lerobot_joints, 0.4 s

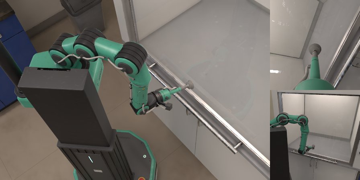R joints 108 57 23 107 -54 -80 -124, 133 -482 1056, 60 -76 -25, -50 -12 -86, 40. Torso joints 923. Camera -702 -487 2289, 53 17 -83, 13 -98 -12
{"j1.pos": 107.8, "j2.pos": 57.4, "j3.pos": 22.8, "j4.pos": 107.2, "j5.pos": -54.5, "j6.pos": -80.0, "j7.pos": -124.3, "grip.pos": 100, "t1.pos": 923.5}

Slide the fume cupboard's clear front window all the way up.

{"j1.pos": 105.9, "j2.pos": 71.2, "j3.pos": 21.0, "j4.pos": 90.8, "j5.pos": -60.3, "j6.pos": -90.8, "j7.pos": -121.6, "grip.pos": 100, "t1.pos": 923.5}
